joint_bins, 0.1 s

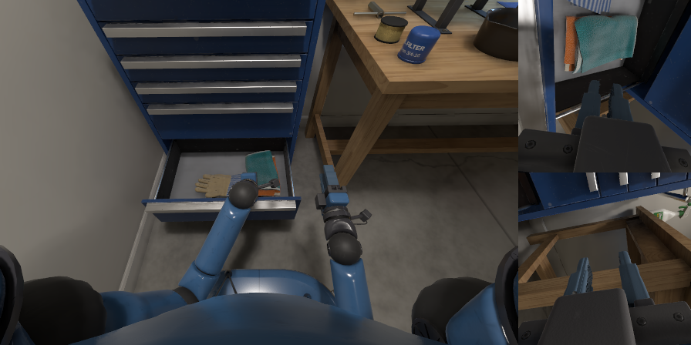R joints -4 -31 140 -11 -20 -80, 459 -206 401, 100 0 0, 0 0 100, 36. L joints -30 1 118 -15 -79 118, 520 22 253, 66 -10 -74, 75 5 66, 15. Torso joints 157. Base. Head 0 55. Camera 102 0 912, 57 0 -82, 0 -100 0

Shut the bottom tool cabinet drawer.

128 128 128 128 128 128 97 127 120 134 126 132 128 32 128 128 128 128 128 128
